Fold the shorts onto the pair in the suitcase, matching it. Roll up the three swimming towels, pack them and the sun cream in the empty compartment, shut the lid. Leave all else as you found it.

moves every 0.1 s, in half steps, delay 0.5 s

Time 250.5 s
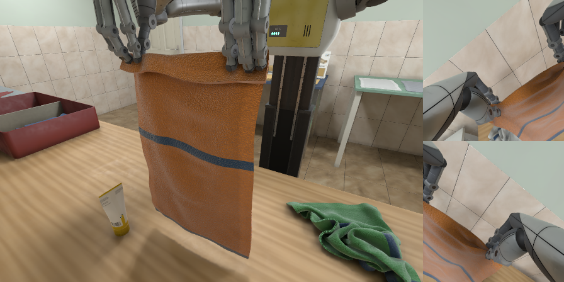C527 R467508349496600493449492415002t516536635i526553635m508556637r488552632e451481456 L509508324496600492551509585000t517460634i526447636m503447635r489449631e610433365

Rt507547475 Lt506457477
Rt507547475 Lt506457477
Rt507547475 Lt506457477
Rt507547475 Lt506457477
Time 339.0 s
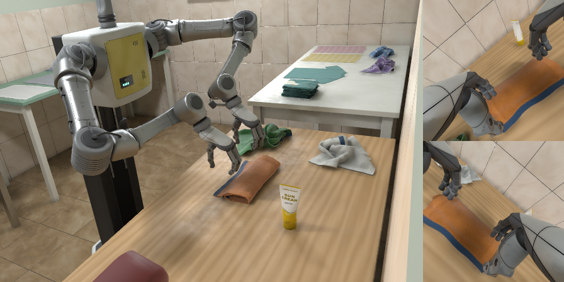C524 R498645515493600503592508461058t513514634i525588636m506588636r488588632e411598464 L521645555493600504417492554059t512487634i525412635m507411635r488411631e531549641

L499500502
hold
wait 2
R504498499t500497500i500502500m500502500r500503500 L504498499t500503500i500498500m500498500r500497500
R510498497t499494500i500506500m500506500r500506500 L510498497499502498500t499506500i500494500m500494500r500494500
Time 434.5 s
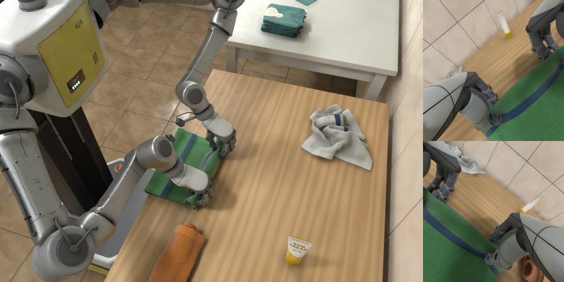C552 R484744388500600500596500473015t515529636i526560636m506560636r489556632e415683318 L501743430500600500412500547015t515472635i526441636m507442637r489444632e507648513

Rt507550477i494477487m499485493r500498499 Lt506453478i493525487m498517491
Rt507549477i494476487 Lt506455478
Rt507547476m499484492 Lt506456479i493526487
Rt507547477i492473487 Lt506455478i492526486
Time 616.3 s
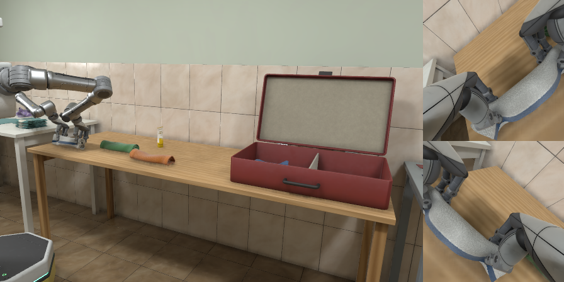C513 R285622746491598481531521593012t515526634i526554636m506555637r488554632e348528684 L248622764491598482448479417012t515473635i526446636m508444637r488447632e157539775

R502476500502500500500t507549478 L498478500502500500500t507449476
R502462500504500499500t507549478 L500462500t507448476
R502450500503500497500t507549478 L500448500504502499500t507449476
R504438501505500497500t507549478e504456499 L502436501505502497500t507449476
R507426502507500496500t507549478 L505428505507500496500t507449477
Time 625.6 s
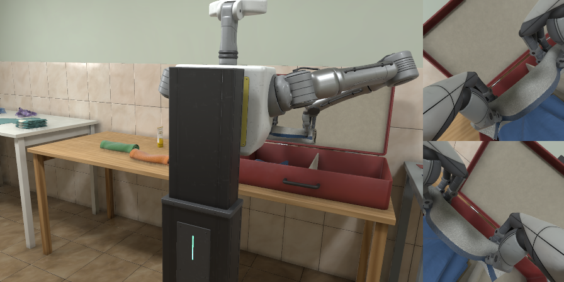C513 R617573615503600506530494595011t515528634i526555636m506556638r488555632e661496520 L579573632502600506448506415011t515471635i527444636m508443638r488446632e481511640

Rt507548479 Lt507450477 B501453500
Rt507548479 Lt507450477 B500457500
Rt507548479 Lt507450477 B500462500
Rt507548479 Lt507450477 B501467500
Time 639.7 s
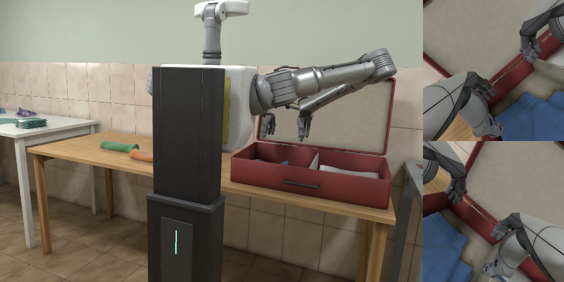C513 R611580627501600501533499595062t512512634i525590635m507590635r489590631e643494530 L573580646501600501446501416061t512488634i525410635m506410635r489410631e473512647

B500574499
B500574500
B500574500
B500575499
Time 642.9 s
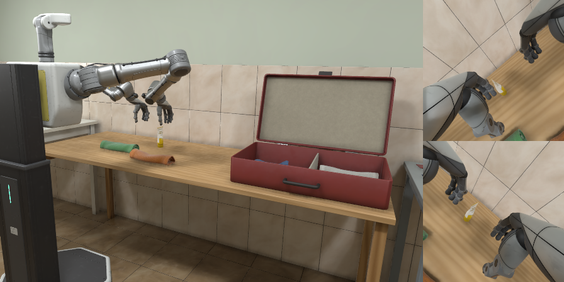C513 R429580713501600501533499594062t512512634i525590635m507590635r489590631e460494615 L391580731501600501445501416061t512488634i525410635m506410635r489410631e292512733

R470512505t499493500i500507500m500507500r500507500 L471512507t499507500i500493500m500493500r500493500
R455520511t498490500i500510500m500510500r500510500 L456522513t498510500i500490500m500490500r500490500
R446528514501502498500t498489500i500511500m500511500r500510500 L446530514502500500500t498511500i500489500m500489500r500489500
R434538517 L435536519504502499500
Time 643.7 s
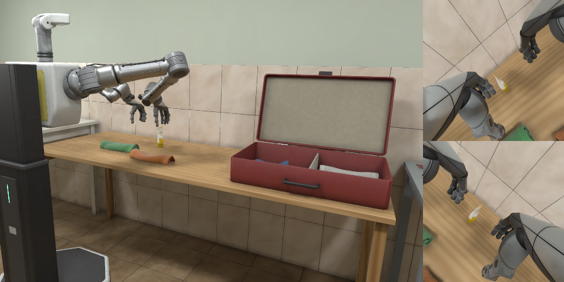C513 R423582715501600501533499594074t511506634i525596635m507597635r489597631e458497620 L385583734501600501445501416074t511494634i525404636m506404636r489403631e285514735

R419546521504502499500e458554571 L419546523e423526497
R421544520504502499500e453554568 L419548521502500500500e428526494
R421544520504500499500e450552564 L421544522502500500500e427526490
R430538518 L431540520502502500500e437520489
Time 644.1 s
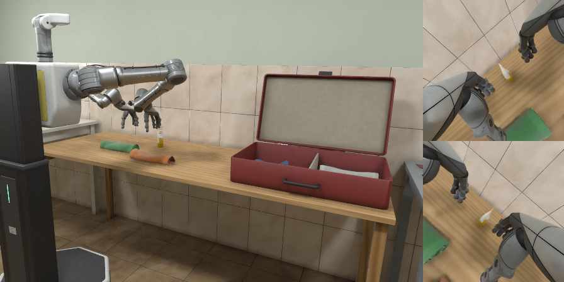C513 R409591719502600503534497594089t510498634i525604635m507604635r489604631e454506634 L372590738502600503444503417089t510502634i525397636m506397636r489396631e270519738

R443530512502500500500 L444532514
R459524508 L459522508
R470516505502500500500 L472514505502500500500
R486506502 L486508502
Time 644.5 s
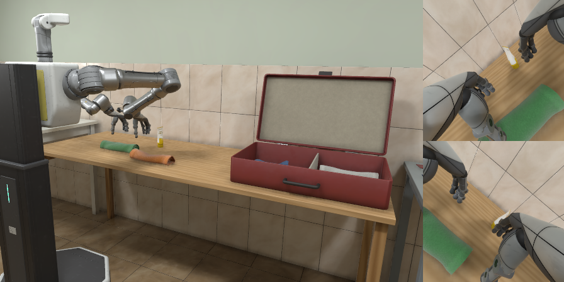C513 R389602724503600504535495593089t510498634i525604635m507604635r489604631e445517650 L352602744503600505444506418089t510502634i525397636m506397635r489396631e253525737

R498502499
hold
hold
hold
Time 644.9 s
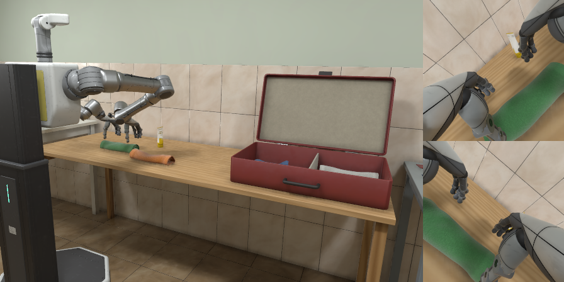C513 R376610728503600505535494593089t510498634i525604635m507604635r489604631e436525659 L339610748503600506443507418089t510502634i525397636m506397635r489396631e240528735

hold
hold
R501498498 L502498500
hold
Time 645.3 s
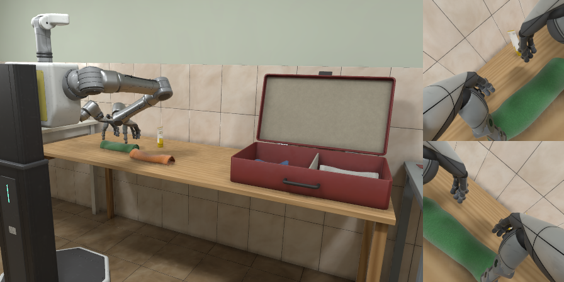C513 R374611729503600506535493593089t510498634i525604635m507604635r489604631e435527660 L337611748503600507443507418089t510502634i525397636m506397635r489396631e238529734

L501498498
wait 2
R497508497 L495508497
R495520495502500500500 L492518494
R493530496 L490530494502498500500
R491538496502498500500e487528505 L493538496e501530496
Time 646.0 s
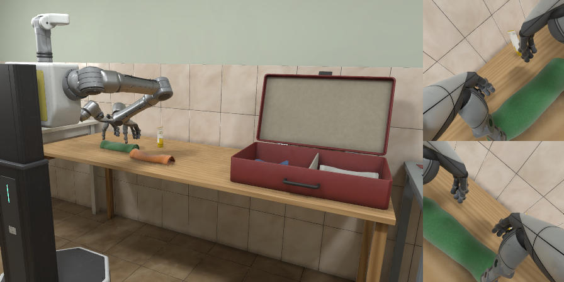C513 R374611729503600506535493593089t510498634i525604635m507604635r489604631e435527660 L337611748503600507443507418089t510502634i525397636m506397635r489396631e239529734

R493544498502498500500e487530505 L495544497501500498500e505532495
R500542498e490534501 L499542496
R501534498e492528500 L499536496
R499524496 L500524498
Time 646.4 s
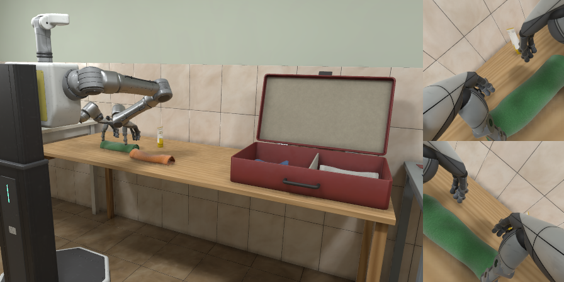C513 R374613728503600507535493593089t510498634i525604635m507604635r489604631e434529660 L336613748503600506443507418089t510502634i525397636m506397635r489396631e238531734

R500510498
L501500498
hold
hold
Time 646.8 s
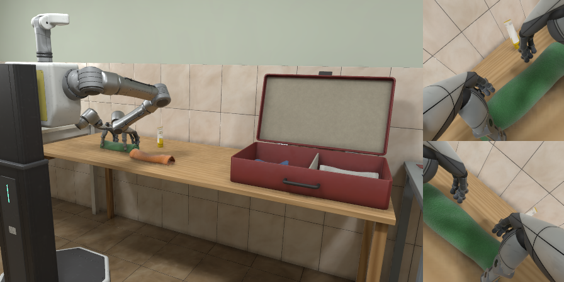C513 R373624728504600507534492594089t510498634i525604635m507604635r489604631e432536661 L335624748504600508444509418089t510502634i525397636m506397635r489396631e238537732

Ri500497500m500498500r500498500 Lt500499500i500501500m500501500r500502500
Rt501504500i500494500m500495500r500494500 L500498498t501496500i500505500m500505500r500506500
Ri500494500
Ri500494500m500495500r500494500 Lt501496500i500505500m500505500r500506500
Rt501504500i500494500m500495500r500494500 Lt501496500i500505500m500505500r500506500
Ri500494500m500495500r500495500 Lt501496500i500505500m500505500r500506500
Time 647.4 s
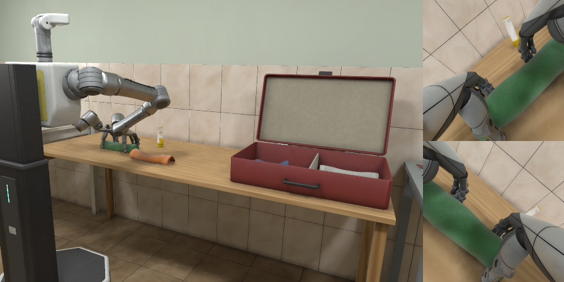C513 R372626728504600508534492594089t510498634i525604635m507604635r489604631e431538661 L335626747505600508444509418089t510502634i525397636m506397635r489396631e238540732

Rt501504500i500494500m500495500r500495500 Lt501496500i500505500m500505500r500505500
Rt501504500i500494500m500495500r500495500 Lt501495500i500505500m500505500r500505500
Rt501504500i500494500m500495500r500495500 Lt501495500i500505500m500505500r500505500
Rt501504500i500495500m500495500r500495500 Lt501495500i500505500m500505500r500505500
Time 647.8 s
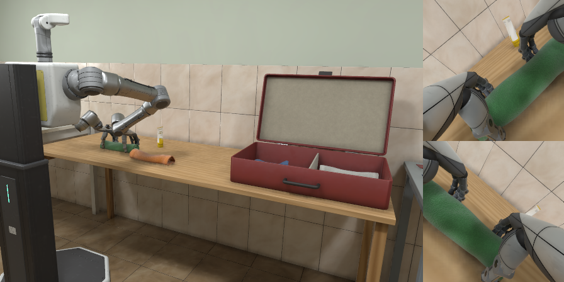C513 R372626728504600507534492594079t511502634i525596635m507598635r489597631e431538661 L335626747505600508444509418079t511497634i525402635m506402635r489403631e238540732

Rt501504500i500495500m500495500r500495500 Lt501495500i500505500m500505500r500505500
Rt501505500i500495500m500495500r500495500 Lt501495500i500505500m500505500r500505500
Rt501505500i500495500m500495500r500495500 Lt501495500i500505500m500505500r500505500
Rt501505500i500495500m500495500r500495500 Lt501495500i500505500m500505500r500505500
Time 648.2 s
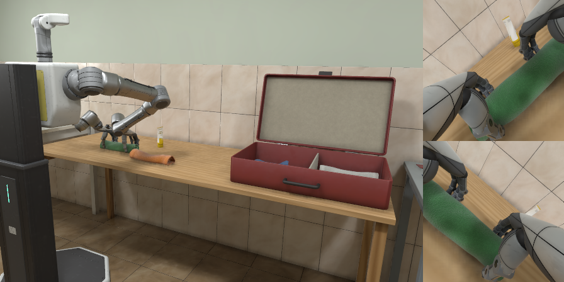C513 R373626728504600507534492594066t511507634i525588635m507592635r489590631e431538661 L335626747505600508444509418067t512492634i525409635m506409636r489410631e238540732

Rt501505500i500496500m500495500r500495500 Lt501496500i500505500m500505500r500505500
Rt501505500i500496500m500495500r500495500 Lt501496500i500505500m500505500r500505500
Rt501505500i500496500m500495500r500495500 Lt501496500i500505500m500505500r500505500
Rt501505500i500496500m500495500r500496500 Lt501496500i500505500m500505500r500505500
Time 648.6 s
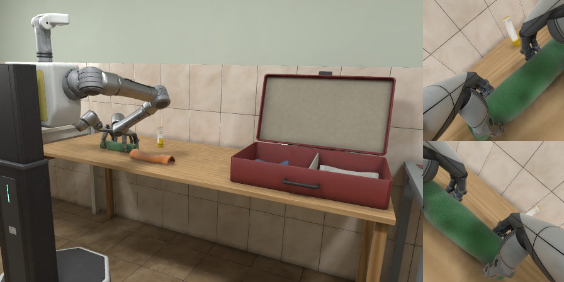C513 R373626728504600507534492594055t512512634i525582635m507585635r489584631e431538661 L335626747505600508444509418055t513486634i525415635m506415636r489416631e238540732

Rt501505500i500495500m500495500r500496500 Lt501496500i500505500m500505500r500505500
Rt501505500i500495500m500495500r500496500 Lt501496500i500506500m500506500r500505500
Rt501505500i500495500m500495500r500496500 Lt501496501i500506500m500506500r500505500
Rt501505500i500495500m500494500r500496500 Lt501495500i500506499m500506499r500505500
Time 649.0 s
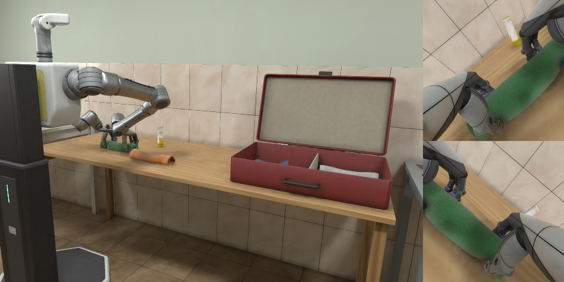C513 R372626728504600507534492594044t513518634i525577635m507579635r489577631e431538661 L335626747505600508444509418044t513481634i525421636m506421636r489422631e238540732

Rt501505500i500494500m500494500r500496500 Lt501495500i500506499m500506499r500505500
R501500496t501505500i500494500m500494499r500495500 Lt501493500i500506500m500506500r500505500
Rt501506500i500493499m500493499r500495500 Lm500505500r500505500
R501500498t501506500i500493499m500493499r500495500 Lt501493500i500505500m500506500r500505500
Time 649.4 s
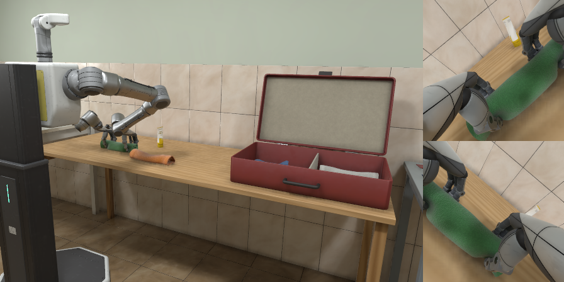C513 R372626728504600508534492594034t514523634i525572636m507574636r489572631e431538661 L335626747505600508444509418035t514478634i525427636m506427636r489429631e238540732

Rt501507500i499493500r500495500 Lt501492499i500507499m500507499r500505500
Rt500502499i499493499m500493499r499495500 Lt501496499i499508499m500507499r500506500
Ri499492499r499494500 Li499508499m500508499r500506500
Ri500496499m500493499r500494499 Li499508499m500508499r500507499
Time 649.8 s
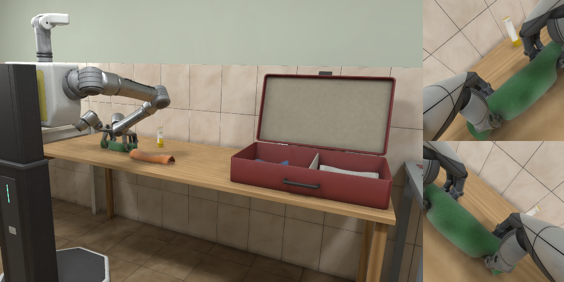C513 R372626728504600508534492594026t514526634i525568636m507569636r489568631e431538661 L335626747505600508444509418027t514475635i525432636m506432636r489434631e238540732

Rm499493499r500493499 Li500508499m500508498r500507499
Rm499493499r500493499 Li499509499m500503498r500507499
Rm500492499 Lt502485497i498508497m500505497r500505499
Rm500492499r500494499 Lt504468491i496516493m499510495
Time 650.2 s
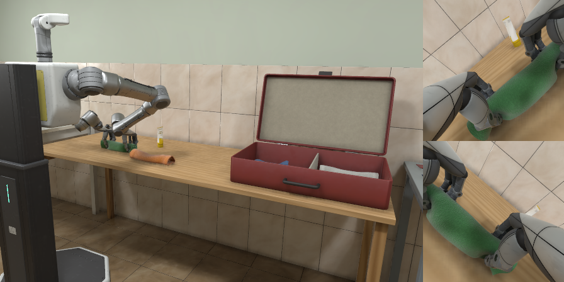C513 R373626728504600508534492594021t514526635i525564637m507564636r489564632e431538661 L335626747505600508444509418021t515473635i526435636m506436637r489438632e238540732

Rt501513498i499493498m500495497 Lt506454482i495523488m499515493r500504499
Rt503530492i497484494m499491494r500495499 Lt506452479i495525486m499515492r500509496
Rt505544483i495476489m498486491 Lt506454479i495525487
Rt506545480i495477488m498485491r501492496 Lt506454479m500515492
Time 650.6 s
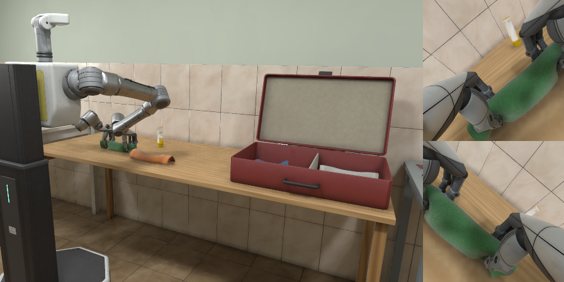C513 R372626728504600508534492594021t514523634i526561636m506559637r488557632e431538661 L335626747505600508444509418020t514476635i526441637m506440636r489445632e239540732

Rt505543481 Lt506455479i495526487
Rt505542481i495478489m503486493r501493497 Lt506454479m499516492
Rt505542481i495477488m504486493r501495498 Lt506454479i494527487m496516493
Rt505543481i495476488m502484493 Lt506453479
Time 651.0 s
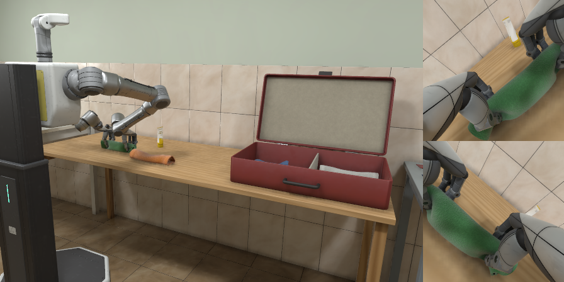C513 R372626728504600508534492594012t515528634i525556635m507557636r488555632e431538661 L336626747505600508443509418013t515471634i525442636m506442636r488445633e239540732

Rt506544480i494475488m499483492r500494497 Lt506453479i494528487m496517493
Rt506544480 Lt507452478m497517491
Rt506545479i494474487m499482491 Lt507451478i493528486m497518491
Rt506546479 Lt507450478i493528486
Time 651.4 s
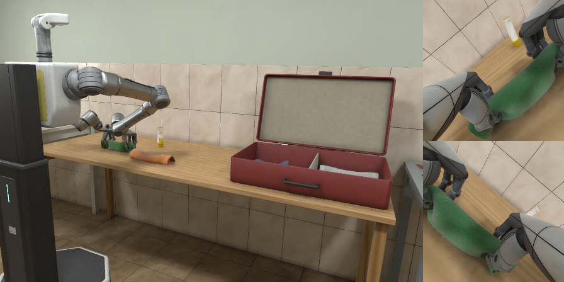C513 R372626728504600508534492594009t515531633i525556635m506556636r489553631e431538661 L335626747505600508444509418012t515470634i525442636m510443635r488445632e239540732

Rt506546479 Lt507450477m498518491
R503500497t506547479i493475487 Lt507450477m496518491
R503498497t506547479 L498498499500500502500t507449477
Rt506547479 L498496500t507449477
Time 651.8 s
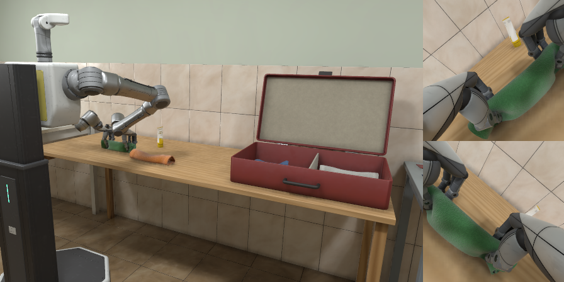C513 R372626728504600508534492594008t515530634i525554635m506556636r489553631e431538661 L336626747505600508444509418012t515471635i525444636m507443637r488446632e239540732

R501498498t506547478 L498496500t507449476
R501496498t507548478i492475487 L498496499t507449476i492528485
R501496498t507548478 L498494499t507449476
R503496497t507548478 Lt507449476
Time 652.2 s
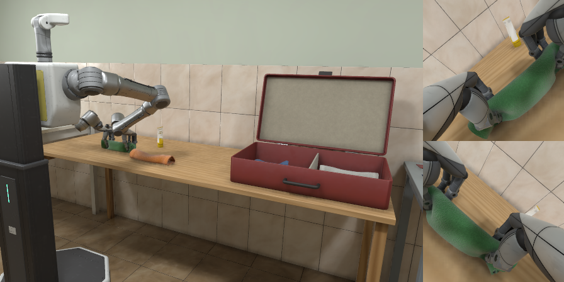C513 R372626728504600508535492593008t515530634i525554635m507555637r489553631e431538661 L336626747505600508444509418011t515471635i525444636m507444637r488446632e239540732

R503496497t507548478 L500494500t507449476
R501494498t507548478 Lt507449476
Rt507548478 L498494499t507449476
R501494498t507548478 L498494499t507449476
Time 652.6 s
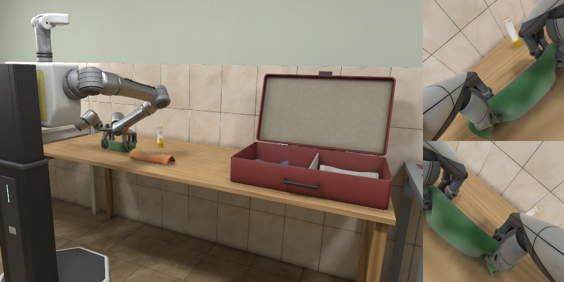C513 R372625728504600507535492593008t515530634i526553635m507555637r489553631e431537661 L335625747504600508444509418011t515471635i526444636m508444637r488446632e239540732

Rt507548478 L500494498t507449476
R502494500t507548478 L500494498t507449476
R502494500t507548478 Lt507449476
R501494498t507548478 L498494499t507449476
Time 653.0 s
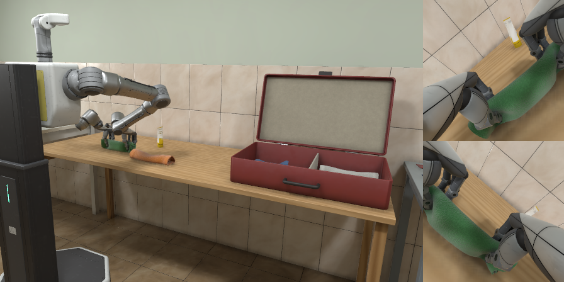C513 R372624728504600507535492593008t515530634i526553635m507555637r489552631e432537661 L336624747504600508444509418011t515471635i526444636m508444637r488446632e239539732

R501494498t507548478 L498494499t507449476
R501492498t507548478 L500494498t507449476
Rt507548478 L500494500t507449476
R502494500t507548478 L498494500t507449476
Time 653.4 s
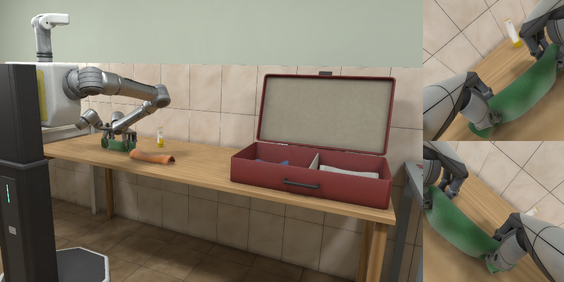C513 R372624728504600507535492593008t515530635i526553635m507555637r489552631e432537661 L335623747504600508444509418011t515471635i526444636m508444637r488446632e239538732

R502492500t507548478 L498494499t507449476
Rt507548478 L500494498t507449476
R501494498t507548478 L500494500t507449476
Rt507548478 Lt507449476
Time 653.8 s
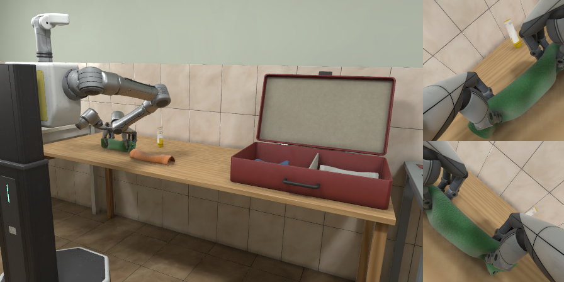C513 R372623728504600507535492593008t515530635i526553635m507555637r489552631e432536661 L335623747504600508444509418011t515471635i526444636m508444637r488446632e238538732

Rt507548478 Lt507449476
Rt507548478 L498496499t507449476
Rt507548478 Lt507449476
R501494498t507548478 L500494498t507449476
